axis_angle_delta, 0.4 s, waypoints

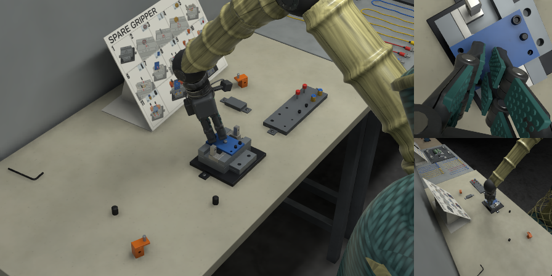R 761 -295 84, -19 -22 -96, -75 66 0, 9. Base. Camera -110 747 1164, 51 -59 -63, -75 -66 0

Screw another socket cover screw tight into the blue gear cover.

position: 0.0 0.0 0.0; rotation: 0.04 0.02 -1.00 0.5; gripper: 2.0
base: 0.0 0.0 0.0
